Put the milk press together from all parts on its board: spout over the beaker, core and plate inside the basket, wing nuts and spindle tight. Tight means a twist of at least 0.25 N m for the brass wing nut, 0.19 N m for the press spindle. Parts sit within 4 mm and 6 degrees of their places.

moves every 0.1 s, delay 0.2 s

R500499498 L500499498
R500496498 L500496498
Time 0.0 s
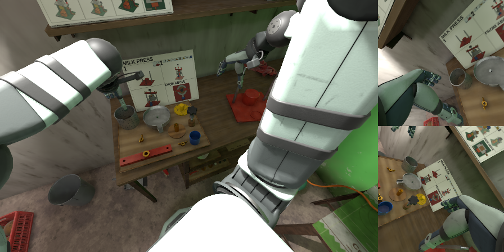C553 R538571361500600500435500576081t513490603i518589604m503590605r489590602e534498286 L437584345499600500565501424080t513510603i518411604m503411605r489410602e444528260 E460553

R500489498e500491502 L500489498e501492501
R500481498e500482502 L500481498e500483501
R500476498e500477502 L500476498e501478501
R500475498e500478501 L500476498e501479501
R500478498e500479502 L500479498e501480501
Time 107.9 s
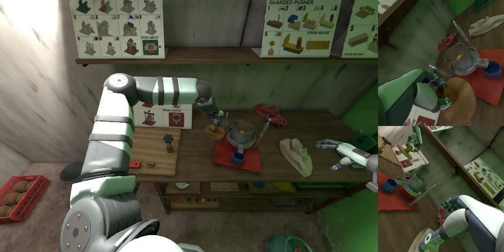C544 R637614330486591538468459586081t513490603i518589604m503590605r489590602e608577242 L542610371500600501440501420019t512478604i520446605m505446605r492463547e464544333 E537544

L550494520501505500500
L545494525500504499500
L536496525500504499500
L528497524501503499500
L522499521501503499500e552527477
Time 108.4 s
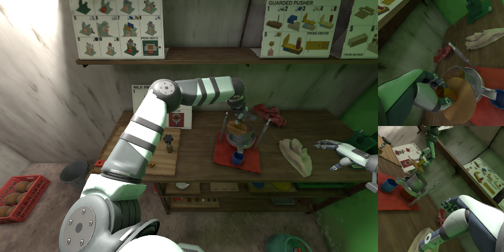C544 R637614330486591538468459586081t513490603i518589604m503590605r489590602e608577242 L568609381500600500433500426019t512478604i520446605m505446605r492463547e492549328 E537544

L517503516e548535476
L511505509501501500500
L504509502
L498509499501500499500
L494507499t502487497
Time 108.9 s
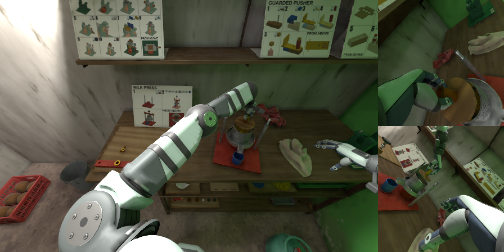C544 R637614330486591538468459586081t513490603i518589604m503590605r489590602e608577242 L577611389499600500430499428019t512478604i520446605m505446605r492463547e512563319 E537544

L494504499
L495502497501500500500
hold
hold
hold
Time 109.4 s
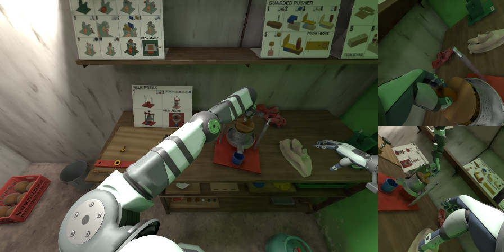C544 R637614330486591538468459586081t513490603i518589604m503590605r489590602e608577242 L577615389500600501430501428019t513478605i520446605m505446605r492463547e510564320 E537544

hold
hold
hold
L495503497
L494507497
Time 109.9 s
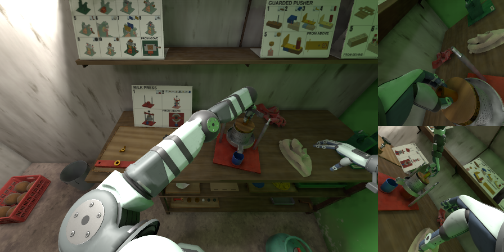C544 R637614330486591538468459586081t513490603i518589604m503590605r489590602e608577242 L577615389500600501430501428019t513478605i520446605m505446605r492463547e510563320 E537544

L494508497499500500500
L495507497t500487496i500505499m500506498
L496505496
hold
L496500497
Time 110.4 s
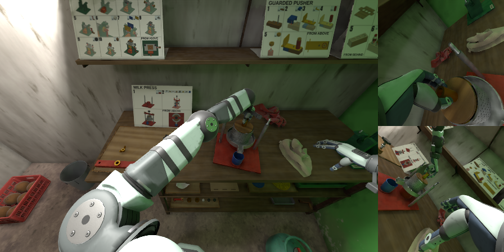C544 R637614330486591538468459586081t513490603i518589604m503590605r489590602e608577242 L576619389500600500430500428019t512477604i520446605m505445606r492463547e509565321 E537544

hold
hold
hold
hold
L496504497
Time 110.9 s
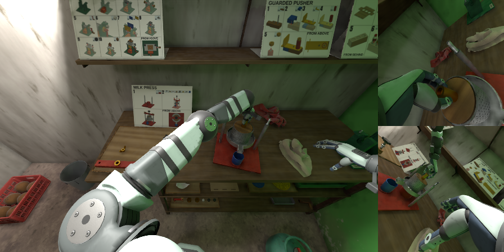C544 R637614330486591538468459586081t513490603i518589604m503590605r489590602e608577242 L576619389500600500430500428019t512477604i521446605m505445606r492463547e509565321 E537544

L496510497
L496515497
L496517497
L496515497
L496511497
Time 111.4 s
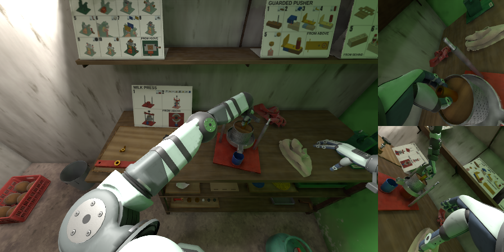C544 R637614330486591538468459586081t513490603i518589604m503590605r489590602e608577242 L576624389500600500430500428019t512477604i521446605m505445606r492463547e509567322 E537544

L497505497
L496502497
L496500497
hold
hold
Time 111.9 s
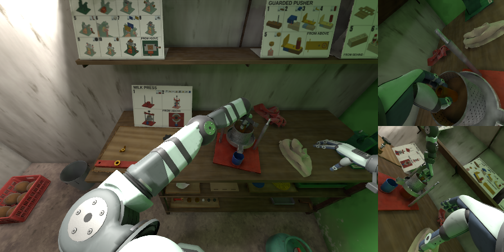C544 R637614330486591538468459585081t513490603i518589604m503590605r489590602e608577242 L576629389500600500430500428019t512477604i521446605m505445606r492463547e509570322 E537544

L496501497t500494498i499503499m500504498
Lt500499500i500500501m500501500
Lt500501500i500499500m500499500
Li500499500m500499500
Li500499499m500499500
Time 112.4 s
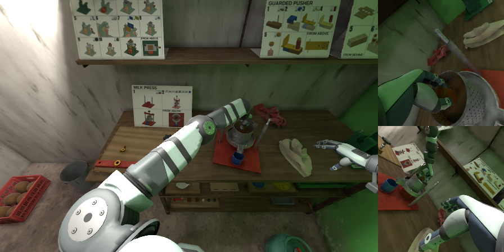C544 R637614330486591538468459586081t513490603i518589604m503590605r489590602e608577242 L576629389500600500430500428021t512479604i521445606m505444606r492463547e509570322 E537544

Lt500501500i500498500m500498500
Lt500505500i500494500m500494500
Lt500507500i500493500m500493500r500501504
Lt501504500m500496500
Lr500501504
Li499500500r500501504
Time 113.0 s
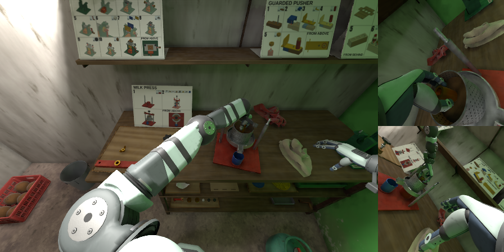C544 R637614330486591538468459586081t513490603i518589604m503590605r489590602e608577242 L576629389500600500430500428034t512485604i521438605m505437606r492464550e509570322 E537544

Lr500501504
Lr500501503
Lr500501502
hold
hold
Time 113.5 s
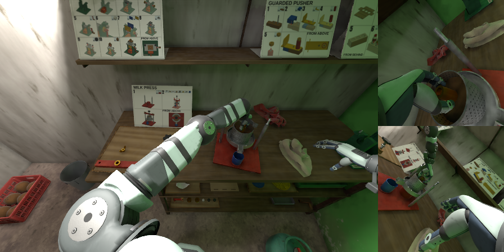C544 R637614330486591538468459586081t513490603i518589604m503590605r489590602e608577242 L576629389500600500430500428034t513484604i520438605m505437606r492466555e509570322 E537544

hold
L497493497t500501500i500498500m501498499
L497485498t500505500i500494500m501495499
L497471498500499499500t500507500i500492500m500492500
L496460497500498500500m500494500
L496450496500497500500t500504500
L495448496500497500500
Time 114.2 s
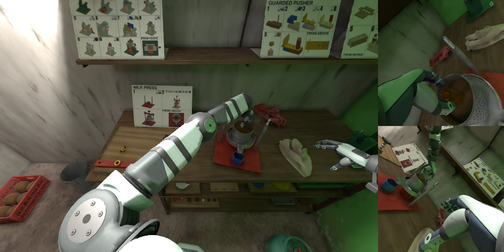C544 R637614330486591538468459586081t513490603i518589604m503590605r489590602e608577242 L576616389500600500432500427048t513491604i520430605m505430605r492466555e509564321 E537544

L484454497500495500500
L471465496500494500500e470461512
L459481496500494500500
L453493495500494500500
L450502494500494500500
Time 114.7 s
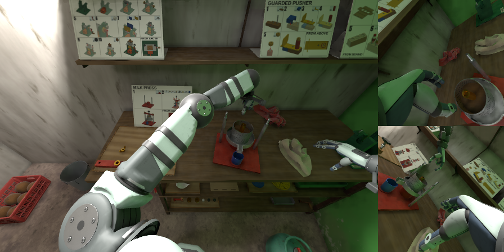C544 R636614330486591538468459585081t513490603i518589604m503590605r489590602e608577242 L564598388500600501439501421050t513492604i520430605m505429605r492466555e498547324 E537544

L448507493500495500500
L446512492499495500500
L446515493499494500500
L446516493499494500500
L445516494500495501500
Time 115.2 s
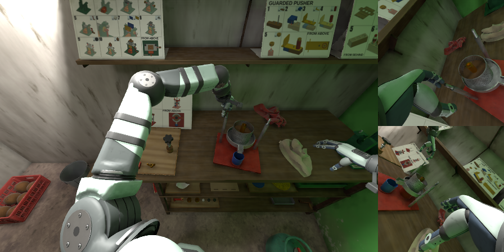C544 R637614330486591538468459586081t513490603i518589604m503590605r489590602e608577242 L541602385501600501447501415050t513492604i520430605m505429605r492466555e468541332 E537544

L445515494500495501500
L446515494500494500500
L447516494499494500500
L447516494499495500500
L447515494500495500500e457522492
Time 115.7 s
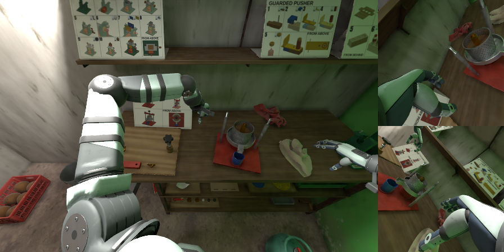C544 R637614330486591538468459586081t513490603i518589604m503590605r489590602e609577242 L513611382501600501456501410050t513492604i520430605m505429605r492466555e442545331 E537544

L446515494500494500500
L445516494500494501500
L446515494500494501500
L446515494500494500500
L447515494500495500500
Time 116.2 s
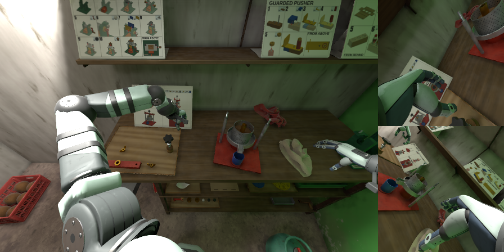C544 R637614330486591538468459586081t513490603i518589604m503590605r489590602e609577242 L485619380501600501465501406050t513492604i520430605m505429605r492466555e418559324 E537544

L447516493500495501500
L448516491500494501500
L448516490500494500500e478543468
L448516488500494500500e481537465
L448516486500494501500e483524464
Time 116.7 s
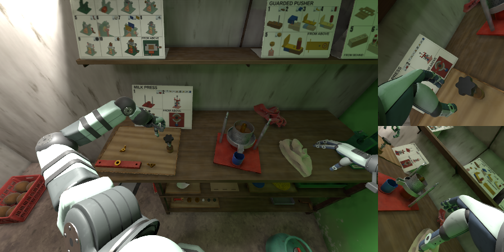C544 R637614330486591538468459586081t513490603i518589604m503590605r489590602e609577242 L455629376501600501475502403050t513492604i520430605m505429605r492466555e402583308 E537544

L450515485500494500500e484515463
L449515482500494500500e486514461
L450514480500495501500
L452515478500495501500
L453516475500495500500
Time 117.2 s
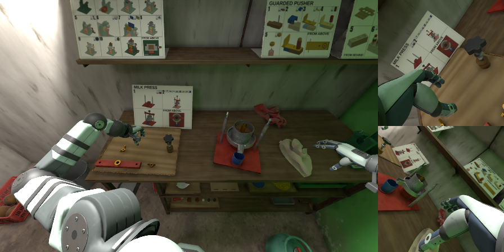C544 R637614330486591538468459586081t513490603i518589604m503590605r489590602e609577243 L428637368501600501485501401050t513492604i520430605m505429605r492466555e394595287 E537544

L454518473500495500500
L455521473500494500500
L461526476500495500500e505516467
L470530482501496500500e506515474
L481529488e503506482
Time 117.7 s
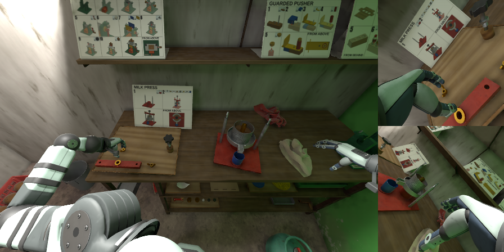C544 R637614330486591538468459586081t513490603i518589604m503590605r489590602e609577243 L406650355501600501494501400050t513492604i520430605m505429605r492466555e394603267 E537544

L492521494e500499492
L498512498e499496498
L500505499e498495500
L500501498e497493501
L500500498e497493501
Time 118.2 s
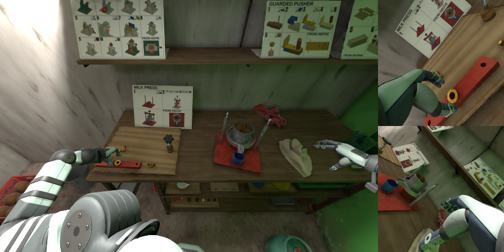C544 R637614330486591538468459586081t513490603i518589604m503590605r489590602e609577243 L403658354501600501495502400050t513492604i520430605m505429605r492466555e395603261 E537544

Le497494501
hold
L501499499
hold
hold
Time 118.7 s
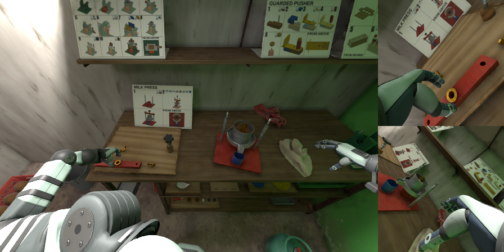C544 R637614330486591538468459586081t513490603i518589604m503590605r489590602e609577243 L403658353501600502496502400050t513492604i520430605m505429605r492466555e393601261 E537544

L500503499
L500509499500500501500e499497503
L500516500e498494504
L500520500e497492505
L499517499500499500500e498495504
L499511498e498496503
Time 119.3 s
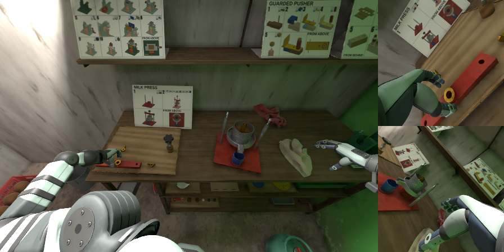C544 R637614330486591538468459586081t513490603i518589604m503590605r489590602e609577243 L403663354500600501496501400050t513492604i520430605m505429605r492466555e393599262 E537544

L500505498e498495503
Le498494503
L500500499
Le498494503
hold
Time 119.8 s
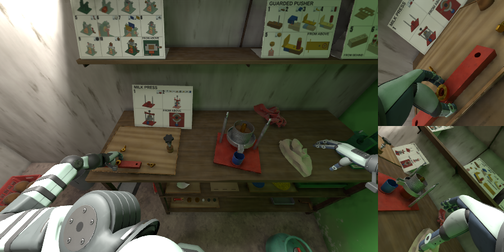C544 R637614330486591538468459586081t513490603i518589604m503590605r489590602e609577243 L403667354500600501496501400050t513492604i520430605m505429605r492466555e392597263 E537544

hold
hold
Lt500495500i500504500m500503500
Lt500494500i500505500m500505500
Lt500494500i500505500m500505500
Lt500495500i500505500m500505500
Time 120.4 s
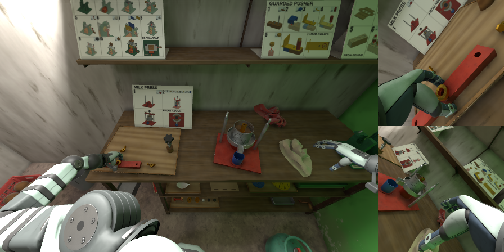C544 R637614330486591538468459586081t513490603i518589604m503590605r489590602e609577243 L403668354501600501496501400046t513490604i520431605m505431605r492466555e391595264 E537544

Lt500496500i500505500m500505500
Lt500496500i500505500m500505500
Lt500496500i500505500m500505500
Lt500497500i500502500m500502500
Lt501488498i500505499m500505498r500500498
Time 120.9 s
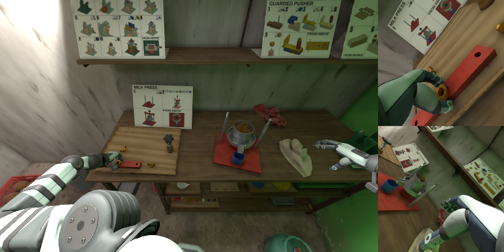C544 R637614330486591538468459586081t513490603i518589604m503590605r489590602e609577243 L403668354501600501496501400033t513484605i520439606m505438606r492466555e391595264 E537544

Lt502480495i499509498m500509497
Lt502477493i499510497m499510496r500500497
Lt502477493i499513497m499512496
Lr500500498
Lr500500498
Lr500500498
L501495499
L501489499r500500498
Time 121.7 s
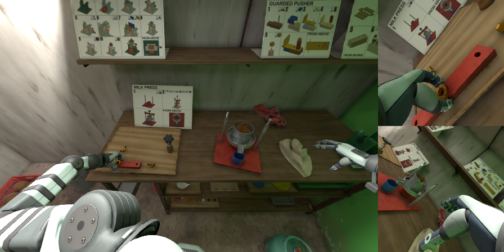C544 R637614330486591538468459586081t513490603i518589604m503590605r489590602e609577243 L403668354501600501496501400030t513482604i520439605m505439605r492466550e391595264 E537544

L501478500
L503466501
L510457507500499500500r500499499
L521456517500497500500
L531458526e499489534
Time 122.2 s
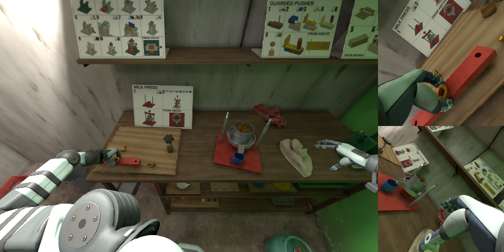C544 R637614330486591538468459586081t513490603i518589604m503590605r489590602e610577243 L405654356500600501498501400030t513482604i520439605m505439605r492466548e390590264 E537544

L537463530500498500500
L540464528500497500500i498512497r500499499
L542466523500497500500
L544465519
L546465516501498500500
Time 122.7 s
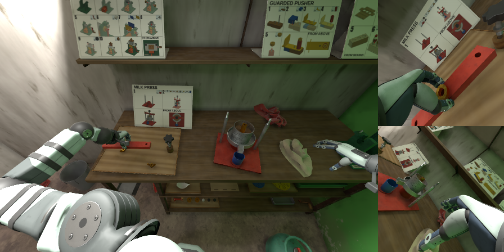C544 R637614330486591538468459586081t513490603i518589604m503590605r489590602e609577242 L423638369500600501502501400030t513482604i520439605m505439605r492464547e391583284 E537544

L546466514500497500500
L542469513
L533475510500498500500
L523482505
L511489500
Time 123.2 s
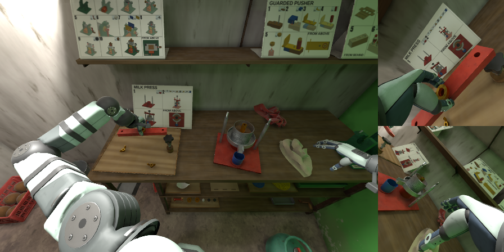C544 R637614330486591538468459586081t513490603i518589604m503590605r489590602e609577242 L444622377500600501506501400030t513482604i519439605m505439605r492464547e400575306 E537544

L505494498
L502496498
hold
hold
hold
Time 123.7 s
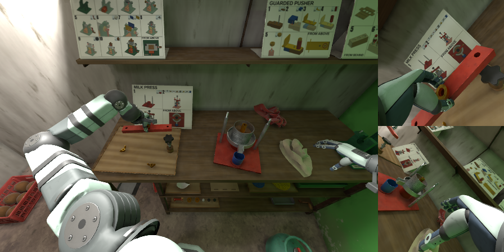C544 R637614330486591538468459586081t513490603i518589604m503590605r489590602e609577242 L447620378500600501506501400030t513482604i519439605m505439605r492464547e402574309 E537544

hold
L500497498
hold
Lt501477493m500511497r500499500
B500500499
B501499491
B504496477
B507493461
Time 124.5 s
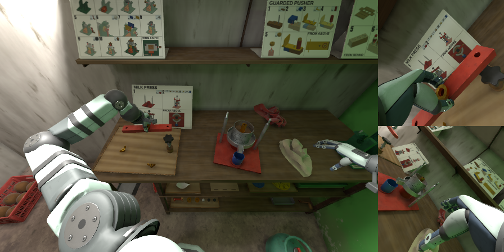C544 R637614330486591538468459586081t513490603i518589604m503590605r489590602e610577242 L447620378500600501506501400030t512482604i519439605m505439605r492463547e403574309 E537544

B509491447
B510490435
B511489430
B511488429
B510488431
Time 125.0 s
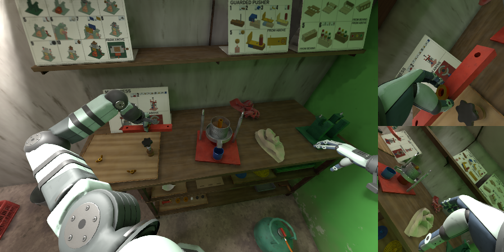C544 R637614330486591538468459586081t513490603i518589604m503590605r489590602e607577244 L447620378500600501506501400030t512482604i519439605m505439606r492463547e399574306 E537544

B509490439
B508492452
B505495466
B503497482
hold
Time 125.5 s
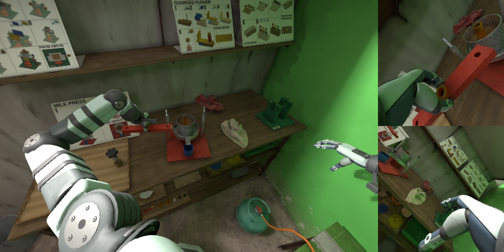C544 R637614330486591538468459586081t513490603i518589604m503590605r489590602e608577242 L447620378500600501506501400030t512482604i519439605m505439606r492463547e401574309 E537544

hold
hold
hold
hold
hold
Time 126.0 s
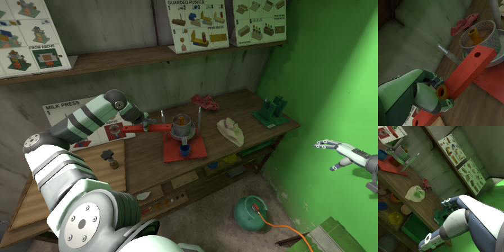C544 R637614330486591538468459586081t513490603i518589604m503590605r489590602e610577242 L447620378500600501506501400030t512482604i519439605m505439606r492463547e403574309 E537544

hold
hold
hold
hold
L501497498
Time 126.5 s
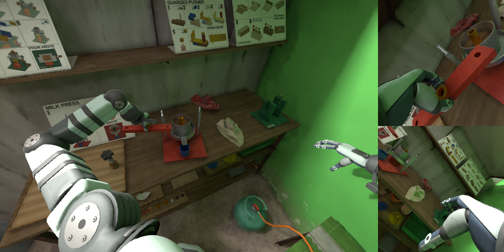C544 R637614330486591538468459586081t513490603i518589604m503590605r489590602e609577242 L447620378500600501506501400030t512482604i519439605m505439606r492463547e402574309 E537544

Re500501501 Le501494501
hold
Re500501501 Le501493501
hold
Re500501501 Le501494501
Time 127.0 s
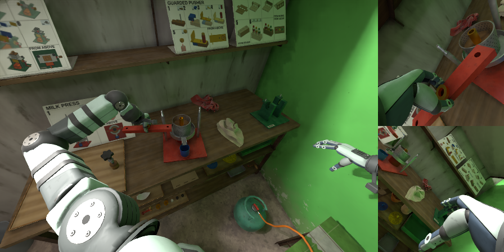C544 R637614330486591538468459586081t513490603i518589604m503590605r489590602e609577242 L447621378500600501506501400030t512482604i519439605m505439606r492463547e402573309 E537544

hold
Re500501501 Le501493501
hold
Re500501501 Le501493501
hold
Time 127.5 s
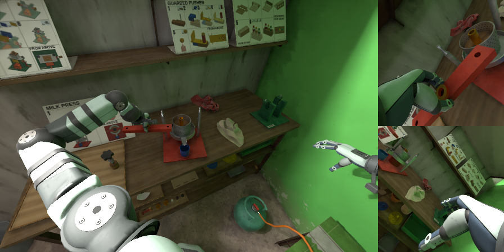C544 R637614330486591538468459586081t513490603i518589604m503590605r489590602e609577242 L447621378500600501506501400030t512482604i519439605m505439606r492463547e402570308 E537544

L500498498e502493500
Le502490500
hold
Le502490500
Le502487500
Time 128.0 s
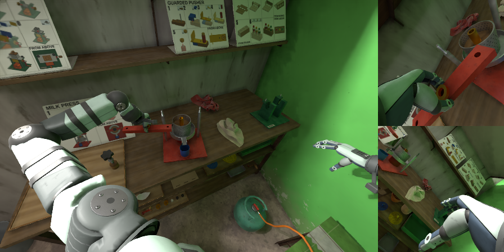C544 R637614330486591538468459586081t513490603i518589604m503590605r489590602e609577242 L447620378499600501506501400030t512482604i519439605m505439606r492463547e402565308 E537544

Le502485499
hold
hold
hold
hold
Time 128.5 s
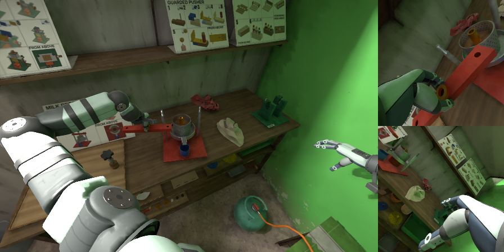C544 R637614330486591538468459586081t513490603i518589604m503590605r489590602e609577242 L447620378500600501506501400030t512482604i519439605m505439606r492463547e402559307 E537544

hold
hold
hold
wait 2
R494499500 L505496494500505500500
R486499503 L509495491500510500500e497503497
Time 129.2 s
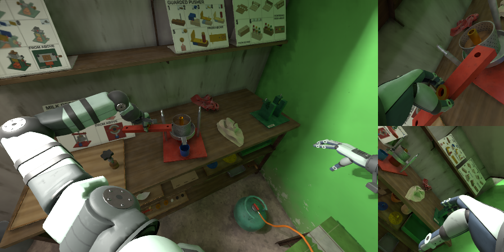C544 R637614330486591538468459586081t513490603i518589604m503590605r489590602e609577242 L447620378500600501506501400030t512482604i519439605m505439606r492463547e402559307 E537544

R476499507500499500500e494478510 L512495489500513500500e496505496
R471499508e489463513 L514495488500514500500e496507497
R466498510 L514495488500515500500t503477494m500512496e496508497
R458498514 L518492488500517500500e497509499
R452498517 L521490489500518500500e500513504
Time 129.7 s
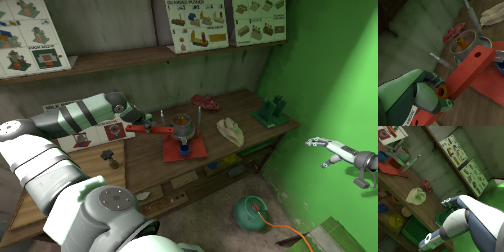C544 R627614334486591538467459585081t513490603i518589604m503590605r489590602e604563248 L453619374500600501486501401030t512482604i519439605m505439606r492463547e400561304 E537544

R450499518500499500500 L525484493500517500500e505517512
R450499519 L527478500500512499500e512521522
R450500519 L525474510
R456499517 L521475514500499500500
R470499511e486495508 L514482510e520508523
